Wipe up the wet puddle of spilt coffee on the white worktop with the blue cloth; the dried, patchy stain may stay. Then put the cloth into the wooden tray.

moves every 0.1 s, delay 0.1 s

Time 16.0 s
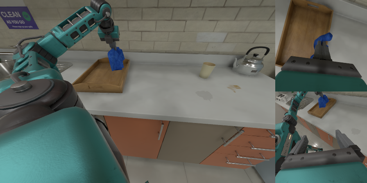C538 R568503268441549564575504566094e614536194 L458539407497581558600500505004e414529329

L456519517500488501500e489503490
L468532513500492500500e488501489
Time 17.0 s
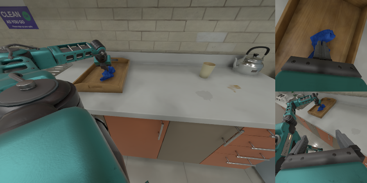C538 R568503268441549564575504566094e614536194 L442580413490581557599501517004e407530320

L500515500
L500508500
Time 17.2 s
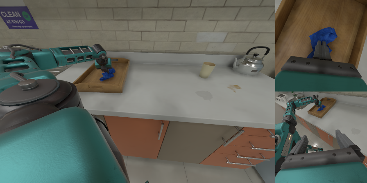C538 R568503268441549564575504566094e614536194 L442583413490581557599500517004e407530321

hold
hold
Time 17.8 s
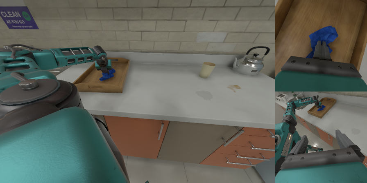C538 R568503268441549564575504566094e614536194 L442584413490581557599501517006e407530321

L500500500500500500540
L500500500500500500537
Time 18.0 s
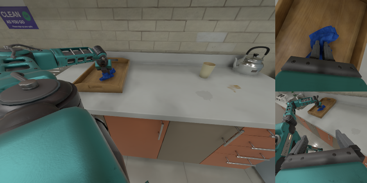C538 R568503268441549564575504566094e614536194 L442584413490581557599501517029e407530321

hold
hold
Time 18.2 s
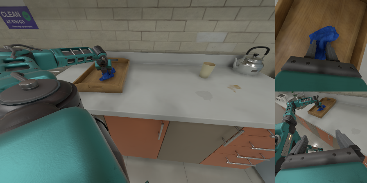C538 R568503268441549564575504566094e614536194 L442584413490581557599501517042e407530321

hold
hold
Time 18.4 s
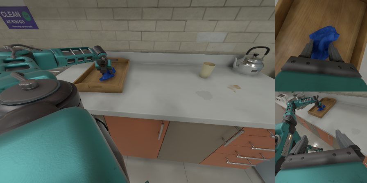C538 R568503268441549564575504566094e614536194 L442584413490581557599501517052e407530321

hold
hold
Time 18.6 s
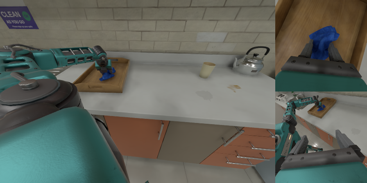C538 R568503268441549564575504566094e614536194 L442584413490581557599501517052e407530321

hold
hold
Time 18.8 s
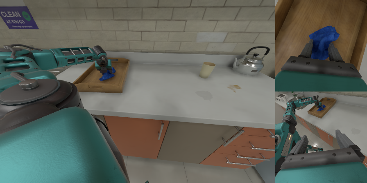C538 R568503268441549564575504566094e614536194 L442584413490581557599501517052e407530321

hold
hold
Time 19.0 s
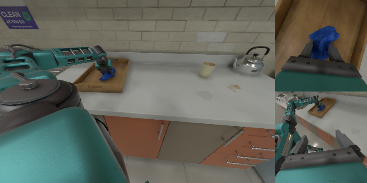C538 R568503268441549564575504566094e614536194 L442584413490581557599501517052e407530321

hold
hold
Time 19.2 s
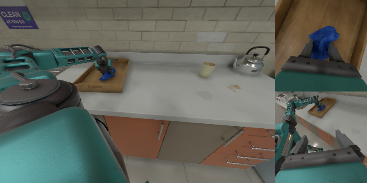C538 R568503268441549564575504566094e614536194 L442584413490581557599501517052e407530321

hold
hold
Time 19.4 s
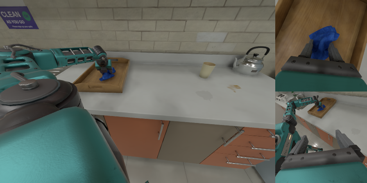C538 R568503268441549564575504566094e614536194 L442584413490581557599501517052e407530321

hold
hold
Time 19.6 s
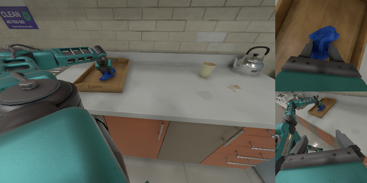C538 R568503268441549564575504566094e614536194 L442584413490581557599501517052e407530321

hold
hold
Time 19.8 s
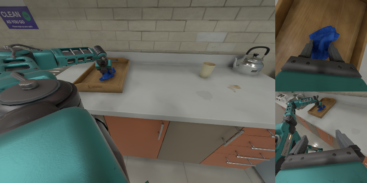C538 R568503268441549564575504566094e614536194 L442584413490581557599501517052e407530321

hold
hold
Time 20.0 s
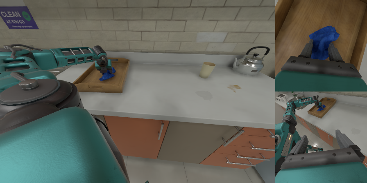C538 R568503268441549564575504566094e614536194 L442584413490581557599501517052e407530321

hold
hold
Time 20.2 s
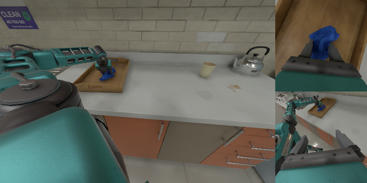C538 R568503268441549564575504566094e614536194 L442584413490581557599501517052e407530321

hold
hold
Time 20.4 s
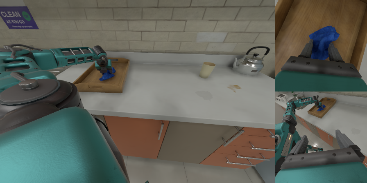C538 R568503268441549564575504566094e614536194 L442584413490581557599501517052e407530321

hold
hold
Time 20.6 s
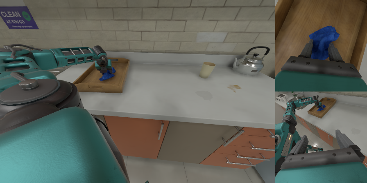C538 R568503268441549564575504566094e614536194 L442584413490581557599501517052e407530321

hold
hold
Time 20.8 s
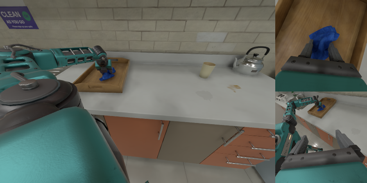C538 R568503268441549564575504566094e614536194 L442584413490581557599501517052e407530321

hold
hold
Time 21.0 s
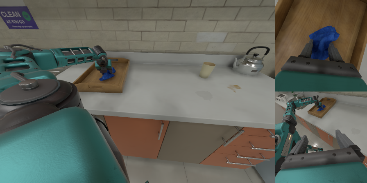C538 R568503268441549564575504566094e614536194 L442584413490581557599501517052e407530321

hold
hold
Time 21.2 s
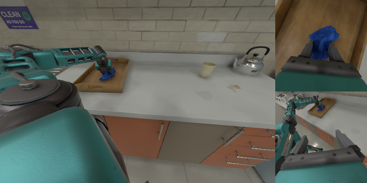C538 R568503268441549564575504566094e614536194 L442584413490581557599501517052e407530321

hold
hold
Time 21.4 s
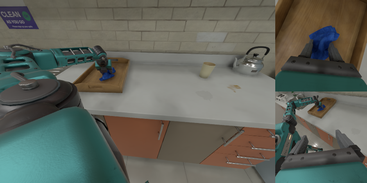C538 R568503268441549564575504566094e614536194 L442584413490581557599501517052e407530321

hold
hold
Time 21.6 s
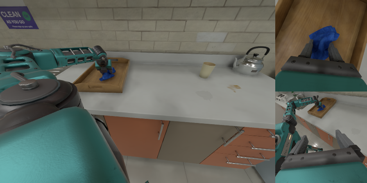C538 R568503268441549564575504566094e614536194 L442584413490581557599501517052e407530321

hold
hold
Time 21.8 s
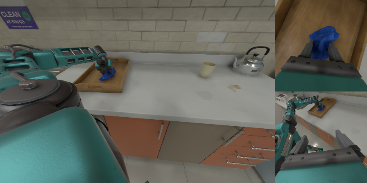C538 R568503268441549564575504566094e614536194 L442584413490581557599501517052e407530321

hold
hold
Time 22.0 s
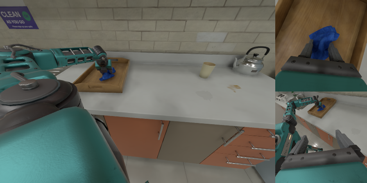C538 R568503268441549564575504566094e614536194 L442584413490581557599501517052e407530321

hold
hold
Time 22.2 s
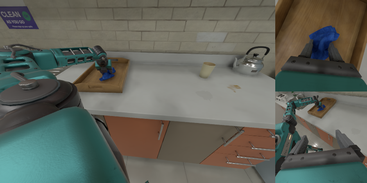C538 R568503268441549564575504566094e614536194 L442584413490581557599501517052e407530321

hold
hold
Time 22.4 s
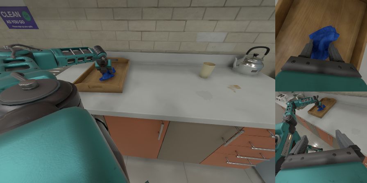C538 R568503268441549564575504566094e614536194 L442584413490581557599501517052e407530321

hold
L500499500
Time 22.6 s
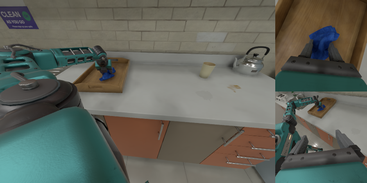C538 R568503268441549564575504566094e614536194 L442584413490581557599501517052e407530321

L500490498
L501479495
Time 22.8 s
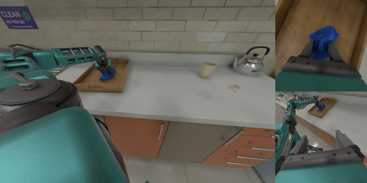C538 R568503268441549564575504566094e614536194 L442582412490581557599500517052e407530320

L501467492
L502457490e496503496
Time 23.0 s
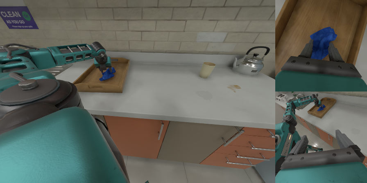C538 R568503268441549564575504566094e614536194 L443575411490581557599500517052e406529319

L502453489
L502455490
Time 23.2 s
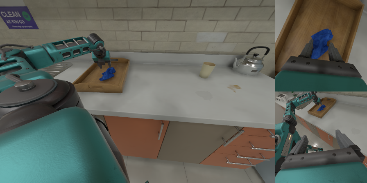C538 R568503268441549564575504566094e614536194 L443562408490581557599500517052e405530318

L501464492
L501474494
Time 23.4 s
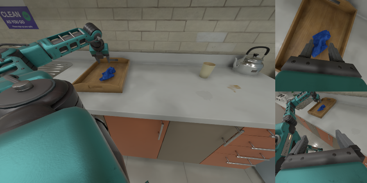C538 R568503268441549564575504566094e614536194 L443556406490581557599500517052e405530318

L501487497
hold
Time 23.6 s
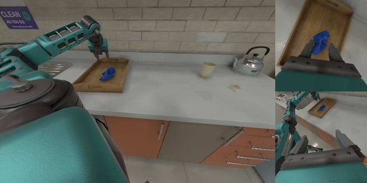C538 R568503268441549564575504566094e614536194 L444552405490581557599500517052e405530319

L500500501
hold
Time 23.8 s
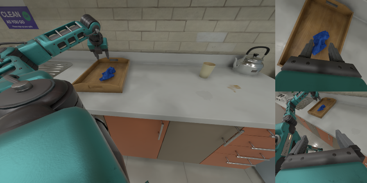C538 R568503268441549564575504566094e614536194 L444552406490581557599500517052e406530319

hold
hold
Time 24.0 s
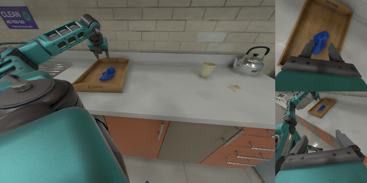C538 R568503268441549564575504566094e614536194 L444552406490581557599501517052e406530319

hold
hold
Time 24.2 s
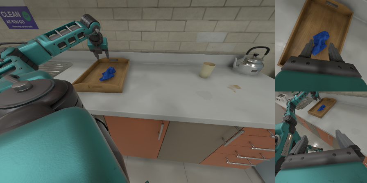C538 R568503268441549564575504566094e614536194 L444552406490581557599501517052e406530319

hold
hold
